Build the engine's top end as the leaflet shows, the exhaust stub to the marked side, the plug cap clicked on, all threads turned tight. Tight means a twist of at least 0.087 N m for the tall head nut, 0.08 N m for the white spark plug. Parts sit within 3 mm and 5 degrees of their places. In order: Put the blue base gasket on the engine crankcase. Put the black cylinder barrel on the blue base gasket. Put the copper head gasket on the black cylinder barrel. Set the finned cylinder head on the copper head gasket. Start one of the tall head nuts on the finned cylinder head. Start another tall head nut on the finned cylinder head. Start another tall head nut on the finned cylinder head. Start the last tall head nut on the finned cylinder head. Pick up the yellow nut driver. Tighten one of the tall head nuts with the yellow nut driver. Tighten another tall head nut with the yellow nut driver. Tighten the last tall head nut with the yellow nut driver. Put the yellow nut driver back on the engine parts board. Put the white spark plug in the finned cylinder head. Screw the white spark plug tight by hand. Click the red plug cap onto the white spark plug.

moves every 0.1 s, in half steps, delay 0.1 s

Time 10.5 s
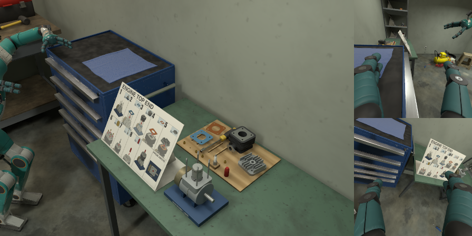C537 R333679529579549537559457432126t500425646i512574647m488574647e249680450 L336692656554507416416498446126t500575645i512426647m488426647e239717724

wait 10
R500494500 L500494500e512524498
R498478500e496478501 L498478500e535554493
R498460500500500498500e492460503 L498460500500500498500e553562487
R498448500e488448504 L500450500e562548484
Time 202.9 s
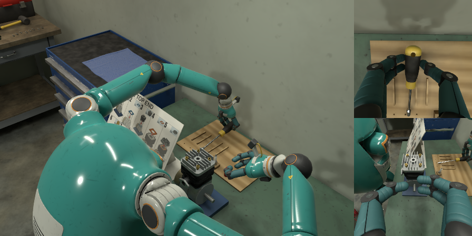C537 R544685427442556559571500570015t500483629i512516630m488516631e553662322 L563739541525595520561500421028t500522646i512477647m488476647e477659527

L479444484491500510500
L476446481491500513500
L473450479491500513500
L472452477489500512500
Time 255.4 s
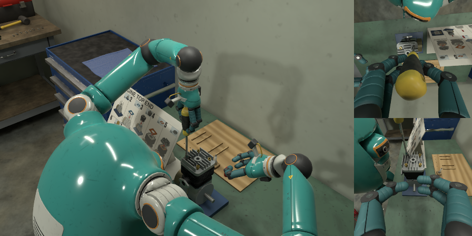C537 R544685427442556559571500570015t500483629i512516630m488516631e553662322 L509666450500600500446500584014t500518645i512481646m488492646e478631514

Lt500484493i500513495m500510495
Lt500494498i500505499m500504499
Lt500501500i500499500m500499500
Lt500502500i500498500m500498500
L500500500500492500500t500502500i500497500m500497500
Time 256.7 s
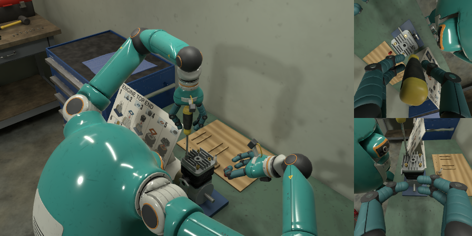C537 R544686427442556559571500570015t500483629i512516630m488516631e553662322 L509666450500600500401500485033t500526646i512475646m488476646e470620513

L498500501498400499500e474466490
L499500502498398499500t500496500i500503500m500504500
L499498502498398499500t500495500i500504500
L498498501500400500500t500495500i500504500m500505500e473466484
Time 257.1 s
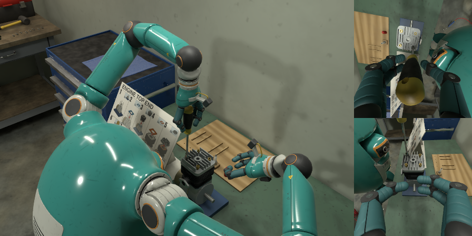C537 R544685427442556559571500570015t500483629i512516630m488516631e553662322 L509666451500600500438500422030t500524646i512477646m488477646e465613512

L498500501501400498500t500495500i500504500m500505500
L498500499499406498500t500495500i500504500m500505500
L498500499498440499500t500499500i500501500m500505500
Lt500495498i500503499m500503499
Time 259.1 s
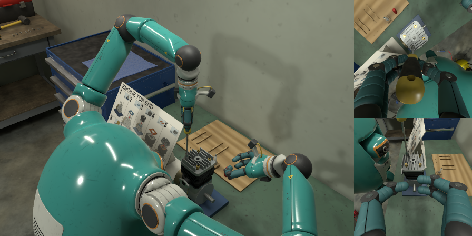C537 R544685427442556559571500570015t500483629i512516630m488516631e553662322 L508666451500600500491500400018t500517645i512482646m488483646e459607508

L502500499500570500500
L501500498499570502500
L501500498502570501500e516520509
L501500498502570501500
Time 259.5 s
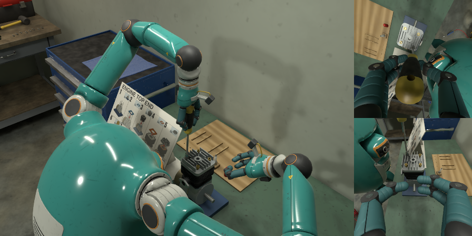C537 R544685427442556559571500570015t500483629i512516630m488516631e553662322 L508666451500600500442500418018t500517645i512482646m488483646e464612511

L500500500502570501500
L502500501499570502500e516522509
L502502501499570502500
L501500498500570500500
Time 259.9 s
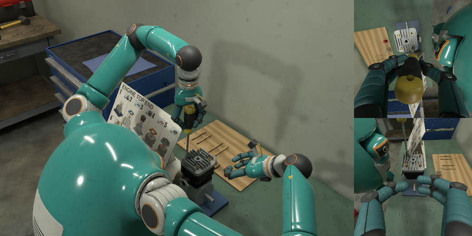C537 R544685427442556559571500570015t500483629i512516630m488516631e553662322 L509665451500600500409500458018t500517644i512481646m488483646e467616513

L501500498502570501500
L501502498502570501500e517518499
L501502498501570502500
L498500499501572502500
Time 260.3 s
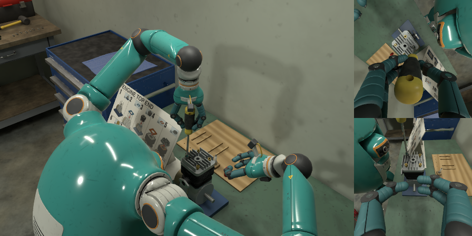C537 R544686427442556559571500570015t500483629i512516630m488516631e553662322 L509665450500600500400500509018t500517644i512481646m488483646e471621514

L499500498500572500500
L501502498500570500500
L501502498501568502500t500479491i500517493m500517493e515520500
L501502498502552501500
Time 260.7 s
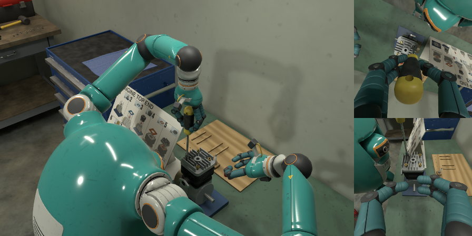C537 R544685427442556559571500570015t500483629i512516630m488516631e553662322 L509665450500600500418500557017t500517644i512481646m488483646e475627514

L500500500500480500500
hold
hold
hold
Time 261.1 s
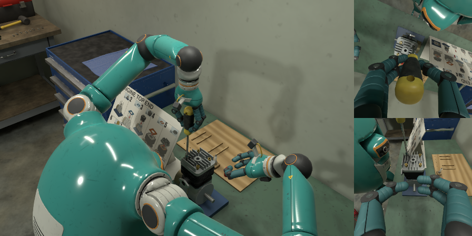C537 R544685427442556559571500570015t500483629i512516630m488516631e553662322 L508666450500600500416500555018t500517645i512482646m488483646e475627514

hold
Lt500487495i500510496m500511496
Lt500498499i500502499m500502499
L500500500500498500500t500501500i500499500m500499500
Lt500502500i500498500m500498500
Lt500503500i500497500m500497500
L500500500501492498500t500503500i500497500m500497500
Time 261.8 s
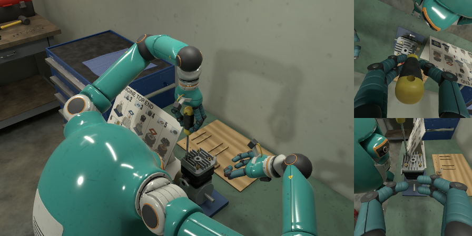C537 R544685427442556559571500570015t500483629i512516630m488516631e553662322 L509666450500600500416500554023t500520645i512480646m488480646e475627514

L500500500499456498500i500497500
L500498500498420499500t500503500i500499500m500498500
L499498502498402499500m500498500
L500500500498400499500t500502500e474464495
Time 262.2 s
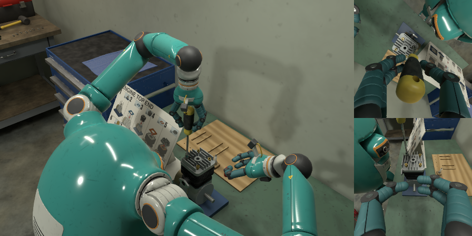C537 R544685427442556559571500570015t500483629i512516630m488516631e553662322 L509665450500600500402500518029t500523645i512477646m488478646e473624514

L499500502498400499500i500499500
L498498501501400498500
L498500501500398500500t500501500e474466488
L500500500499398498500t500497500i500503500m500504500
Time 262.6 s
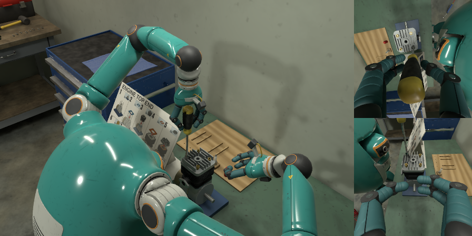C537 R544685427442556559571500570015t500483629i512516630m488516631e553661322 L508666450500600501416500446031t500524645i512476646m488477646e468617513

L500500500499400498500t500496500
L498498499498400499500i500504500m500504500e473466486
L499498502498398499500t500496500i500504500m500504500
L498498499499406498500t500496500m500504500
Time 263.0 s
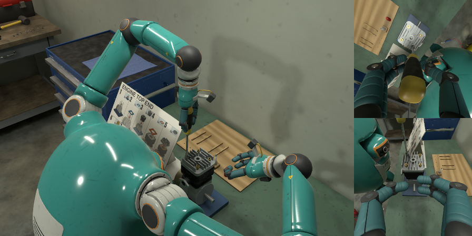C537 R544685427442556559571500570015t500483629i512516630m488516631e553662322 L508665451500600500475500403024t500521645i512480646m488480646e463610510

L498500499500442500500t500496500i500504500m500504500
L500500500500480500500t500501500i500499500m500505500
Lt500497499i500502499m500502499
Lt500487495i500509497m500508497
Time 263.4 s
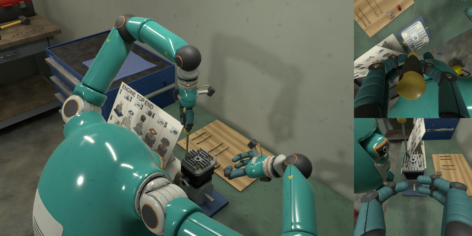C537 R544685427442556559571500570015t500483629i512516630m488516631e553662322 L508665451500600501510501401021t500520645i512480646m488484647e460607508

L500500500500502500500t500479491i500515495m500513495
Lt500484494i500513496m500510496
Lt500484494i500515496m500511496
Lt500482492i500516494m500512495
Lt500480491i500518493m500514494
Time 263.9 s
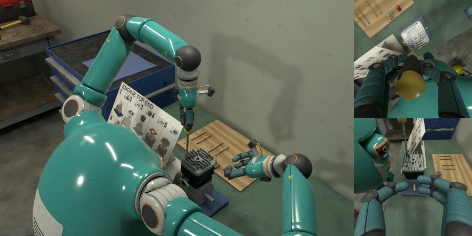C537 R544685427442556559571500570015t500483629i512516630m488516631e553662322 L508666451500600501509501400016t500517645i512481646m488485646e460607508

Lt500479490i500519493m500515494
L500498500500502500500
L500498500500516500500e500500500
L500500500500528500500
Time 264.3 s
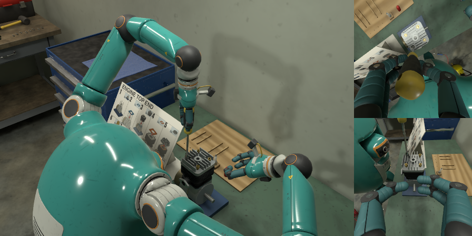C537 R544685427442556559571500570015t500483629i512516630m488516631e553662322 L508666451500600501507501400016t500516645i512481646m488486646e460607508

L500500500500534500500
L502500501500536500500
L502500501500536500500
L500500500502536501500
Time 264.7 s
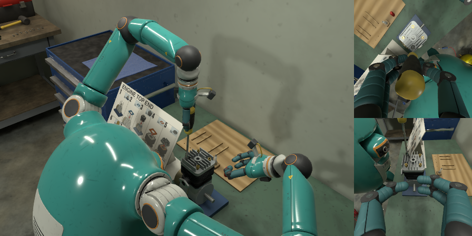C537 R544685427442556559571500570015t500483629i512516630m488516631e553662322 L508666451500600500482500402015t500516645i512481646m488486646e461609509

L500500500502536501500
L502500499500536500500e508508502
L502500499499528502500
L500500500500518500500
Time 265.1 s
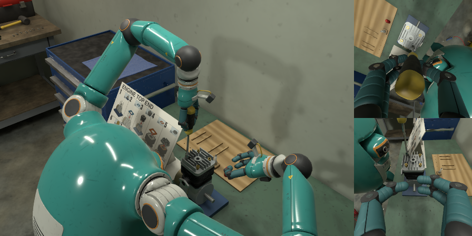C537 R544685427442556559571500570015t500483629i512516630m488516631e553662322 L508666451500600500458501409015t500516645i512481646m488487645e463611510

L500498500500512500500i500519492m500512495
L500498500500512500500
L502500499500512500500
L502500499500512500500
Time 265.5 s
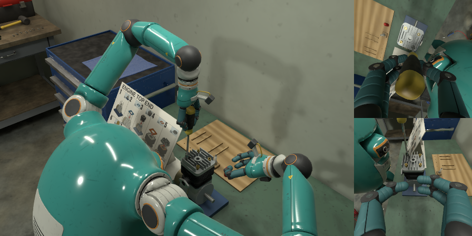C537 R544685427442556559571500570015t500483629i512516630m488516631e553662322 L508666451500600500449501414015t500516645i512481646m488487645e464612511

L502500501500512500500
L500500500500512500500
L500498500500514500500
L500500500500514500500
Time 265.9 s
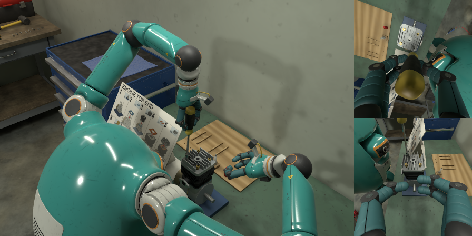C537 R544685427442556559571500570015t500483629i512516630m488516631e553662322 L508666451501600500442501419015t500516645i512481646m488487645e464613511

L500500500500512500500
L500500500502512501500
L501500498502512501500
L502500499500512500500
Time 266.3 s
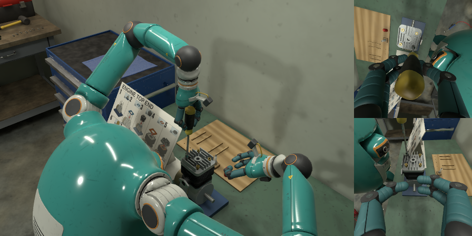C537 R544685427442556559571500570015t500483629i512516630m488516631e553662322 L508666451501600501435501424015t500516645i512481646m488487645e465614512

L502500501500512500500
L500500500500514500500
L501500498500514500500
L501500498500514500500
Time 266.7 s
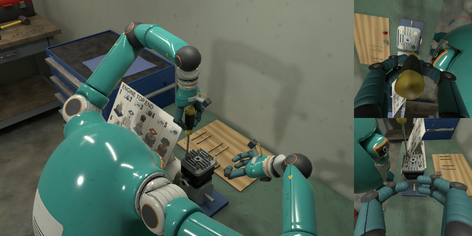C537 R544685427442556559571500570015t500483629i512516630m488516631e553662322 L508666451501600501428501431015t500516645i512481646m488487645e466615512

L502500501499522502500e502502501
L502500501499530502500
L501500498500526500500
L501500498500518500500
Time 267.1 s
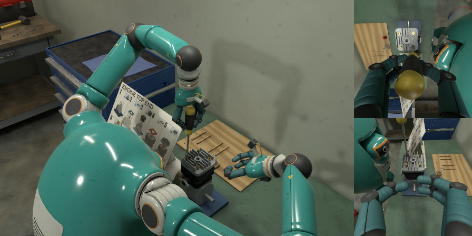C537 R544685427442556559571500570015t500483629i512516630m488516631e553662322 L509666451500600500418500443015t500516645i512481646m488487645e467616512

L501500498500514500500
L501500498500514500500
L501500498500514500500
L502500499500512500500t500479490i500521492m500511496
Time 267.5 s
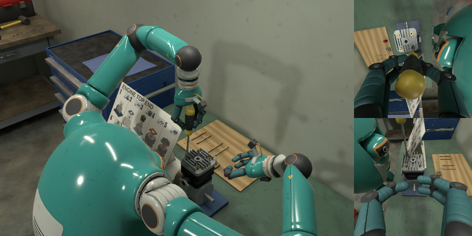C537 R544685427442556559571500570015t500483629i512516630m488516631e553662322 L508666450501600500412500452015t500516645i512481646m488488645e467617513

L500500500500496500500
hold
hold
hold
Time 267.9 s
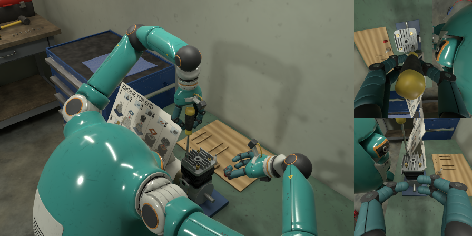C537 R544685427442556559571500570015t500483629i512516630m488516631e553662322 L508666451501600500413501451014t500516645i512482646m488488645e467617513

hold
L501496498500494500500
L501492498500490500500t500481492i500519493m500508497
L501482498500492500500t500482492i500518493
L500470500500492500500t500483493m500507497
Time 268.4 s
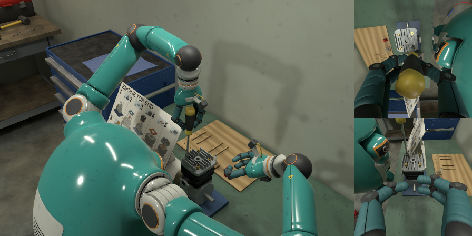C537 R544686427442556559571500570015t500483629i512516630m488516631e553662322 L508665450500600500415501447015t500516645i512481646m488488646e467617513

L500464500500480500500t500484493i500518493
L504470499498462499500i500517493
L511480499498434499500e482472482
L515492500498408499500m500507498e479468479
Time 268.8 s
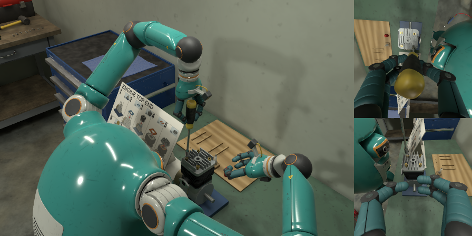C537 R544685427442556559571500570015t500483629i512516630m488516631e553662322 L509658450501600500428500430015t500516645i512481646m488487646e466613511

L515498498498394499500t500485494e480468477
L516498496496392499500e482470476
L516500496499394498500e483470474
L516500496499394498500e492482479
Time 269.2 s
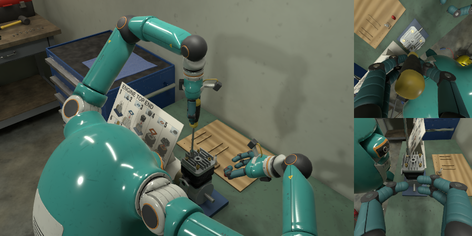C537 R544686427442556559571500570015t500483629i512516630m488516631e553662322 L513658450500600499497499400015t500516645i512481646m488487646e461607506

L516500496499392498500e503492484
L518502497498392499500e510500488
L518498497498392499500e508498486
L518500497498392499500e512502487
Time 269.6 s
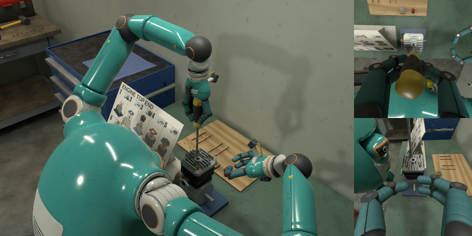C537 R544685427442556559571500570015t500483629i512516630m488516631e553662322 L516658449501600500569499428015t500516645i512481646m488487646e461604502

L518502495498392499500e512502487
L518500497499392498500e512502487
L520500497499392498500e509498484
L520500497498392499500e513502485
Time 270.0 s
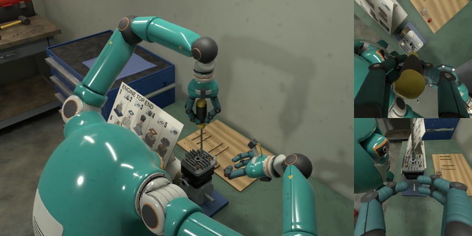C537 R544686427442556559571500570015t500483629i512516630m488516631e553662322 L520659448501600501600499499015t500516645i512481646m488487646e464604499

L520500497498392499500e511500484
L519504499500392500500e512504487
L519500499500392500500e507498483
L518500501498394499500e508500486
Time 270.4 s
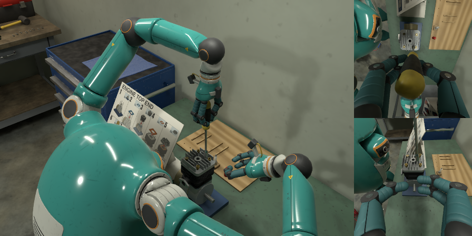C537 R544686427442556559571500570015t500483629i512516630m488516631e553662322 L524659448500600501570499571015t500516645i512481646m488487646e466605496

L518498501499396498500e509504490
L516500501499404498500e509504490
L513500500498428499500
L508498500498454499500
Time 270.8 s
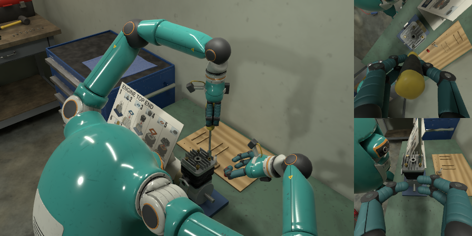C537 R544685427442556559571500570015t500483629i512516630m488516631e553662322 L528659448500600501505499600015t500516645i512481646m488487646e468605493

L504500501500476500500
hold
L500500500
hold
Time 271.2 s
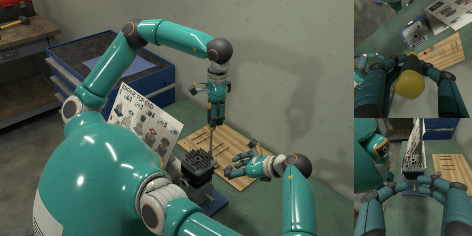C537 R544685427442556559571500570015t500483629i512516630m488516631e553662322 L529659448499600501490499599015t500516645i512481646m488487646e468605492

hold
L499500502
L501502504498500501500
L502504507495500503500
L503504509493500504500
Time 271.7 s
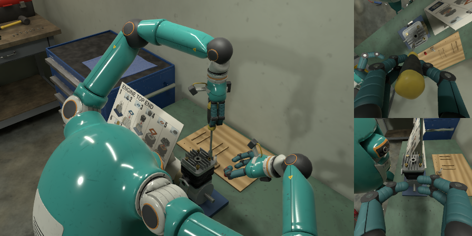C537 R544685427442556559571500570015t500483629i512516630m488516631e553662322 L529659448499600500490500599015t500516645i512481646m488487646e468605492

L503506509494500505500
L503508509494500505500
L503508505
hold
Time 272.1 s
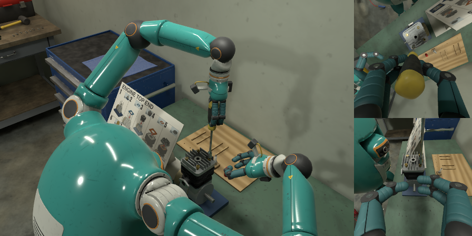C537 R544685427442556559571500570015t500483629i512516630m488516631e553662322 L530661450496600495490504599015t500516645i512481646m488487646e469607495

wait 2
L500500500
hold
L500502500
hold
